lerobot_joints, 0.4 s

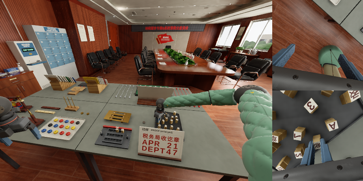R joints 90 61 -118 102 -97 63 -166, 719 -419 44, -1 0 -100, -50 87 0, 15. L joints 104 78 -105 125 -89 87 -134, 594 431 293, 0 0 -100, 0 -100 0, 110. Torso joints 755. Camera 149 -25 741, 84 -25 -48, -28 -96 0
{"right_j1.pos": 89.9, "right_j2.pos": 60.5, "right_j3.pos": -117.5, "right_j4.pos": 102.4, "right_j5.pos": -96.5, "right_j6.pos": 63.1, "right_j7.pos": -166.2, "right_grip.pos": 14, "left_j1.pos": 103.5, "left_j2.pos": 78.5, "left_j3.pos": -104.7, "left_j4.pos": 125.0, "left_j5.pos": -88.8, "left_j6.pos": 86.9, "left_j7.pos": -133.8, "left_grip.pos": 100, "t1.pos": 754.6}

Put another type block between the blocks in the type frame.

{"right_j1.pos": 94.1, "right_j2.pos": 61.6, "right_j3.pos": -117.0, "right_j4.pos": 105.2, "right_j5.pos": -94.6, "right_j6.pos": 66.8, "right_j7.pos": -162.3, "right_grip.pos": 0, "left_j1.pos": 103.5, "left_j2.pos": 78.5, "left_j3.pos": -104.7, "left_j4.pos": 125.1, "left_j5.pos": -88.9, "left_j6.pos": 86.8, "left_j7.pos": -133.8, "left_grip.pos": 100, "t1.pos": 755.3}
